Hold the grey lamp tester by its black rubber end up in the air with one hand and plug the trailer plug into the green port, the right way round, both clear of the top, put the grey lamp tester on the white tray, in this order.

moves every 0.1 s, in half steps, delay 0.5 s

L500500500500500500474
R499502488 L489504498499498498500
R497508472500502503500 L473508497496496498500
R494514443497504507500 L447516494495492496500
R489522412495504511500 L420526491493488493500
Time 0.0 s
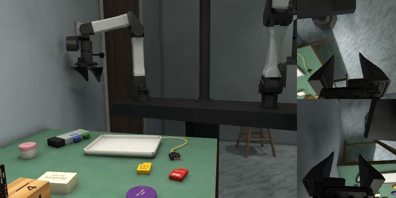C509 R428526566499600501589501455075 L617526439501600501590499455075

R489528395494504509500 L401534489490484493500
R491532388494506509500 L392538486487482492500
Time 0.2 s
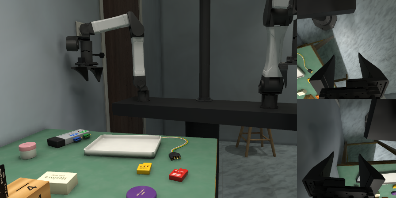C509 R428526565499600501589501455075 L617526439501600500590499455059

R493534387491506509500 L390536483485482493500
R491534384490506510500 L390532480483482497500
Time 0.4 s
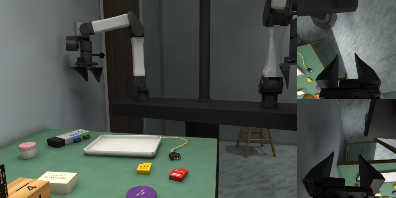C509 R427526562498600500589502454075 L614527438502600498590498457049

R489532378488506511500 L389528479482482498500
R491530374487506509500 L388528481483484500500
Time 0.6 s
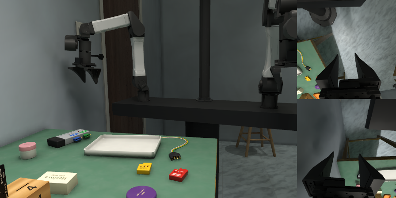C509 R426528553493600498588505453075 L605529438504600496592495461049

R491526374487506509500 L386530481481484501500
R487524379486504508500 L386530481482484503500
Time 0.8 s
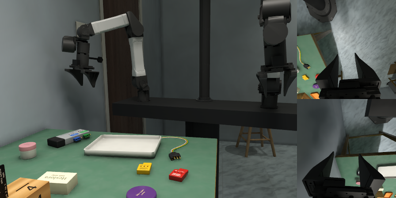C509 R425531542490599496587507451075 L595533437506599492594491468049

R486526377485504506500 L383530481482482506500
R486532377485504506500 L381532482481482508500
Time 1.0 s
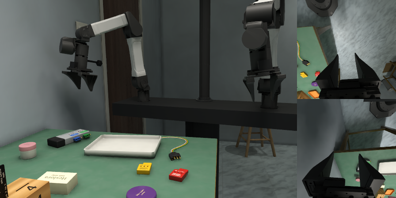C509 R424534531487599493586507450075 L584536435507599486596489474049

R489534378483504504500 L382534483483484510500
R492532378482504503500 L381534482484484512500
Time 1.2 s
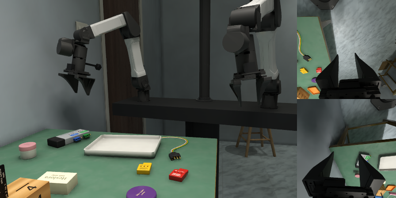C509 R424537519484598489585508448075 L573538433508598481597488480049

R492534383484504502500 L387540483485486510500
R493540387486504500500 L396548486487488509500
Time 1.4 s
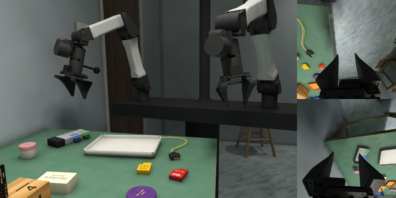C509 R422539508482597484584507446075 L562541432508597476598489487049

R493550397 L410556488492492506500
R495558410494500499500 L423562491
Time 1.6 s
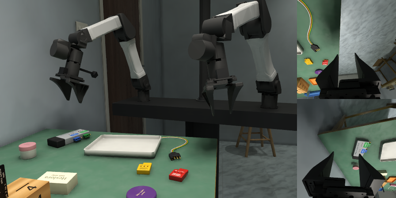C509 R421542496480596480583506445075 L550544430506595470599492494049

R498554428 L437558494
R500542448 L453548497
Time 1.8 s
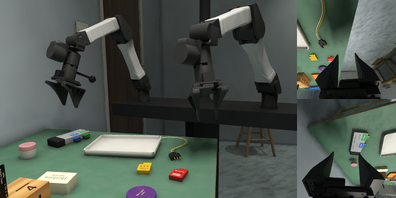C509 R420545485478594475582503443075 L539547428503594465600496499049

R498528467 L474532499
L491518501
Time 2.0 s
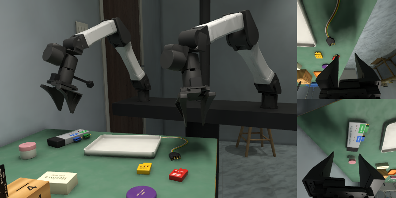C509 R419549475478593471581501442075 L529551427502592462600500503049

L500512503
R500506493
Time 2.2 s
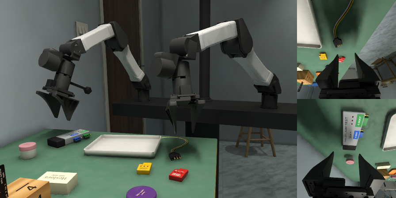C509 R418554467478593470582500442075 L522556426501592461600501504049

hold
R493514490500500500500
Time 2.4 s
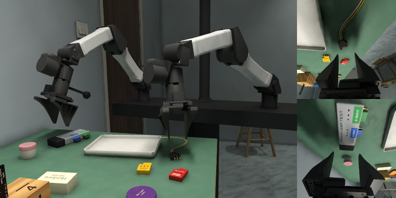C509 R418557463478593470582500442075 L517560426500592461600501504049

R482526488500498497500
R478542484502496496500
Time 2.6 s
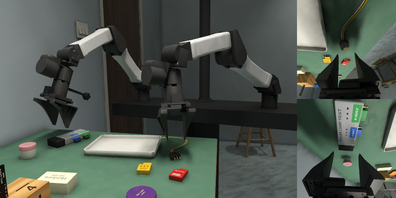C509 R418558463479593470582500442075 L517560426500592461600501504049

R477552485504496495500
R480558490
R488556497
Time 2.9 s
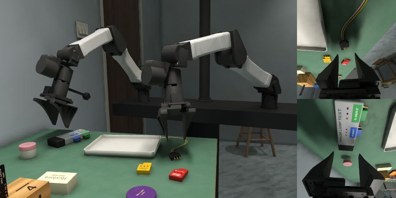C509 R418558463479593470582500442075 L517560426500592461600501504049

R496550501
R497542502
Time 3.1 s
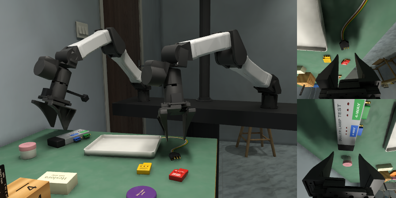C509 R416560461480593469582499443075 L517560426500592461600501504049

R500536507
hold
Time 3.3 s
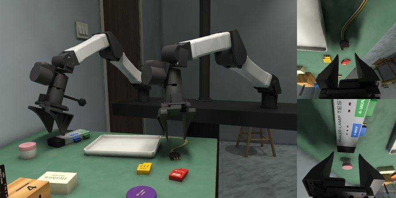C509 R414565459481593470583499444075 L517560426500592461600501504049

R501524509
hold
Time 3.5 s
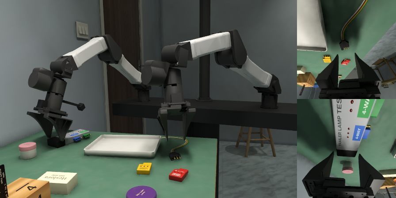C509 R414569458481594470583499444075 L517560426500592461600501504049

R500520507505498497460
R500516507503498498460
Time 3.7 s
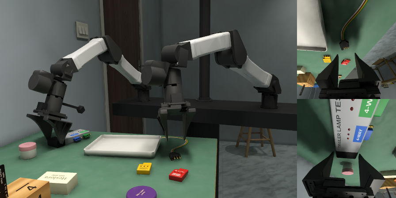C509 R413571458480593469583499444075 L517560426500592461600501504049

R501512504503500498460
R501512504500500497490
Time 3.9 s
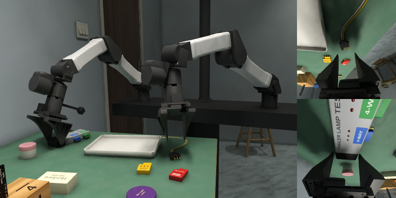C509 R413572458481593469583499444075 L517560426500592461600501504049

R498510504500500497490
R498496501500498500490
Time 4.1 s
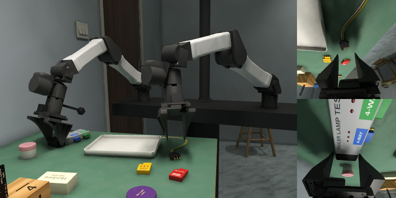C509 R413572458481593470583499444075 L517560426500592461600501504049

R497474495497494502500
R497458495496484501500
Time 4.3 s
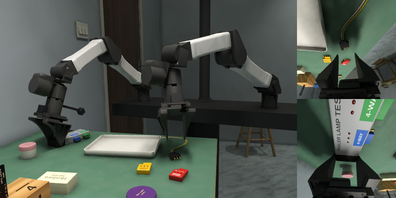C509 R414573458481594470583499445059 L517560426500592461600501504049

R498446497494472502500
R501444494492462503500
R501448494492458503500
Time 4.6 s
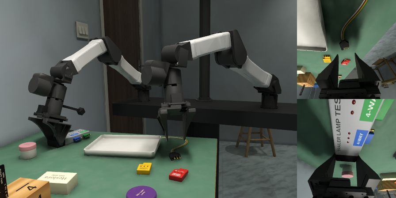C509 R414573458482594470583499445059 L517560426500592461600501504049

R502458499493458500500
R502464503493458500500
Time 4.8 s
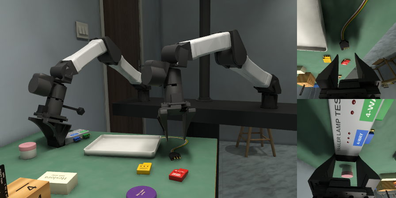C509 R414573458482594470585499447059 L517560426500592461600501504049

R500462503492458503500
R500466503492458503500
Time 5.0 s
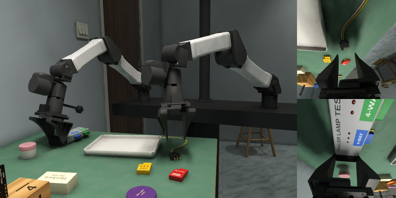C509 R415571459487594469590498456059 L517560426500592461600501504049

R503472508494458502500
R507474513494458502500
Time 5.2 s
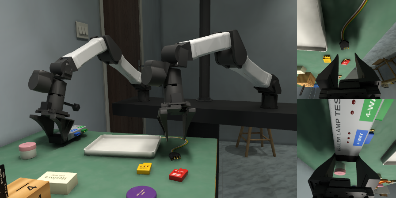C509 R416570459492594467595497470059 L517560426500592461600501504049

R506474515494458502500
R507474517496458501500
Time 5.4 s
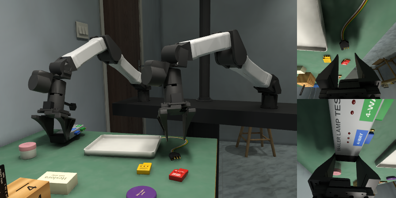C509 R417569460498594465599496484059 L517560426500592461600501504049

R506474518496458501500
R504476519496460501500
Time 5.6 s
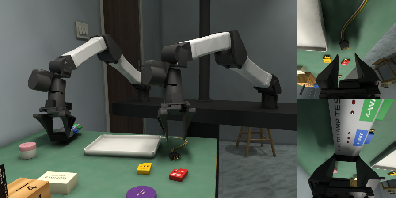C509 R417568460503593464600496498059 L517560426500592461600501504049

R501476519493460500500
R501476522493458500500
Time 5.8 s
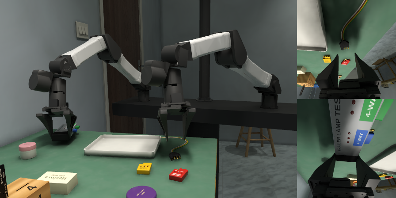C509 R418568462509593464599496513059 L517560426500592461600501504049

R500476524494458502500
R500476524494458502500
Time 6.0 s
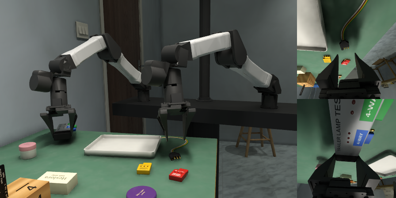C509 R419568464514593465596495527059 L517560426500592461600501504049

R501488526496458501500
R502502530499460498500
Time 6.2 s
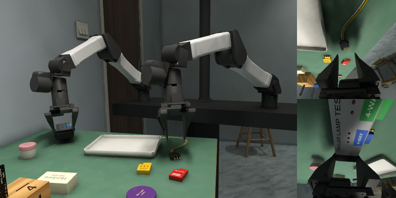C509 R420568466520592467592495540059 L517560426500592461600501504049

R500516532499462498500
R500528532499466498500
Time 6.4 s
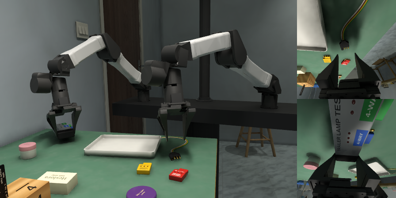C509 R421567468525592469585495553059 L517560426500592461600501504049

R499534526502476499500
R499532516502488499500
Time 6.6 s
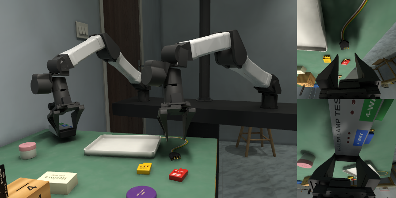C509 R421567470529591472576495565059 L517560426500592461600501504049

R499522508
hold
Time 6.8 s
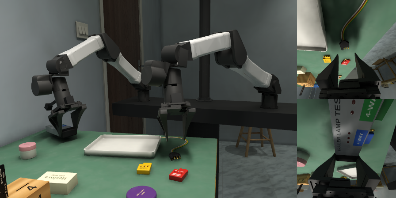C509 R422568473533591476567495574059 L517560426500592461600501504049

R499512506
hold
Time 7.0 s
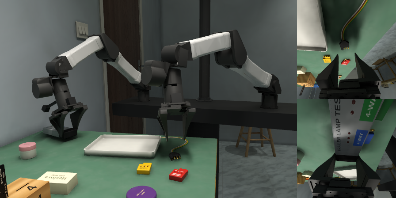C509 R421570476535591479558496581059 L517560426500592461600501504049

R499512506502500499515
hold
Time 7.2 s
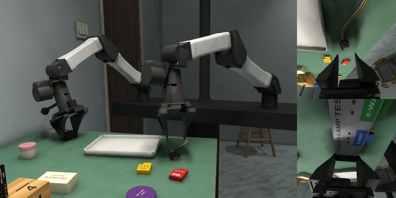C509 R421572476536591480556496583059 L517560426500592461600501504049

hold
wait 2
R503504500502498503500
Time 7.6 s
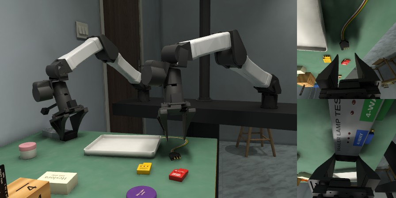C509 R421572476536591480556496583059 L517560426500592461600501504049

R505492494505498511500
R505486497511498522500
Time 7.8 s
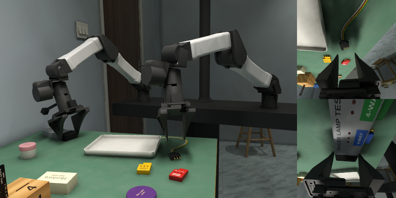C509 R421572476536591480556496583074 L517560426500592461600501504049

R504480495517498530500
R501478494518498536500
R497478492520498538500
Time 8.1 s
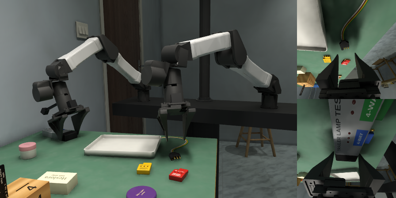C509 R421572476536591480555496583074 L517560426500592461600501504049

R496488498521498536500 L504520499502498499500
R497502502523498535500 L505534494507494500500
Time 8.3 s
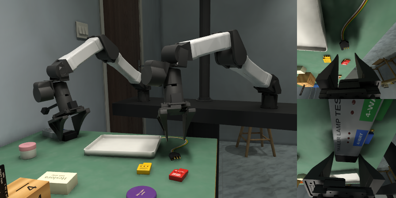C509 R422573476532593483555496583074 L517560426500592461600501504049

R497508502523498535500 L504548499513492501500
R497508500523498535500 L502556499514490502500
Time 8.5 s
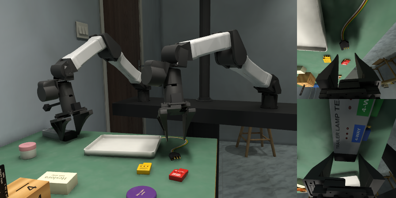C509 R422572476523597491555495584074 L517560426500592461600501504049

R498512501524498534500 L499552496511492502500
R501514504524500534500 L497542490
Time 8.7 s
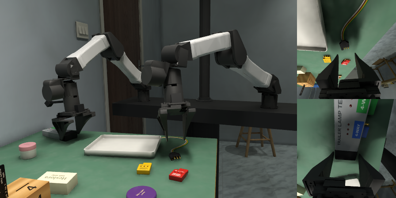C509 R422572476511599499554495584074 L517560425500592461600501504049

R502514506522500531500 L496532488
R500508503517498524500 L500526493
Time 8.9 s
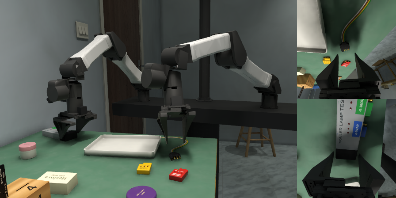C509 R421571476499600506554496584074 L517563425501593463600502506049

R497504500512498516500 L501522494
R499504498
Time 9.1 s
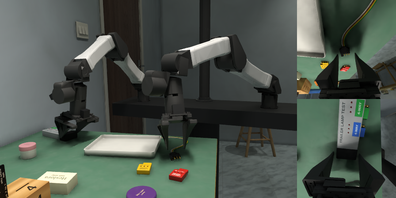C509 R421570476486598513554496584074 L517568425501595468600502509049

hold
hold
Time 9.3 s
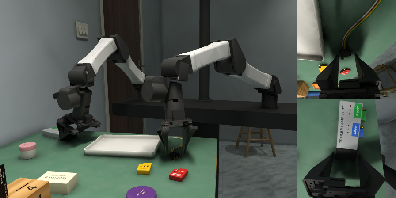C509 R421572477476595521555495584074 L517571424501595468600502509049

R492510503 L496506508501500502500
R483514507501502502500 L490498517500500503500
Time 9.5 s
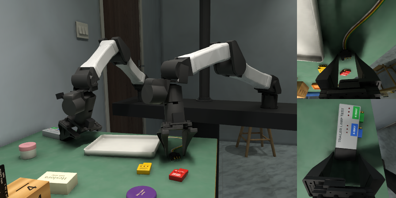C509 R421572477469591526554495584074 L516573424501595468600502510049

R486512505 L495498513498500501500
hold
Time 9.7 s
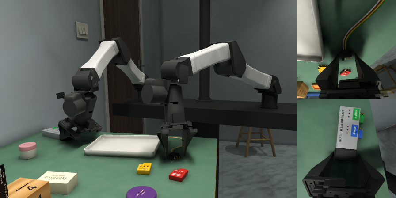C509 R420572477467591526554495584074 L516573424501595468600503510049

hold
L494494516
L497492520
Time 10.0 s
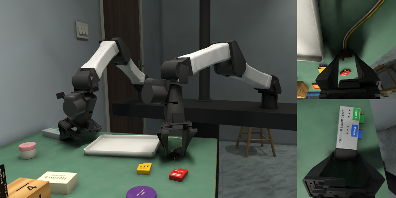C509 R419572478467591526555495584074 L516572424500595468600503509049

L496494518
L495498513
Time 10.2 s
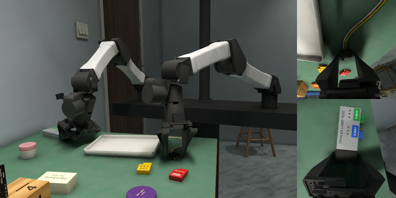C509 R419573478467591526555496583074 L516572424500594467599504510049

L495498511
hold
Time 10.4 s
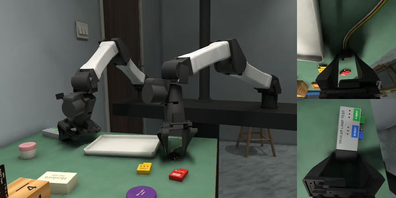C509 R419573478467591526555496583074 L516572424500594467599503510049

hold
R493508505503500500460 L495498511503502500460
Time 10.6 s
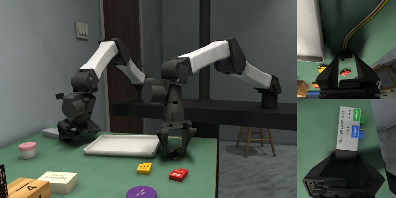C509 R419573478467591526555496583074 L515572425500594467599503510049

R493508505503500500460 L495498511503502500460
R492506503503500500460 L495496511501502502460
R492506503503500500490 L495498511501502502490
R495500503501500502490 L497492510503502500490
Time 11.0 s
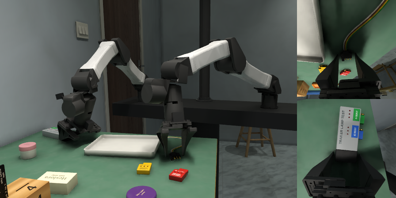C509 R419573478467591526555496583074 L515572425500594467599503510049

R496488505501500502490 L498484511503502500490
R500466510 L499466513
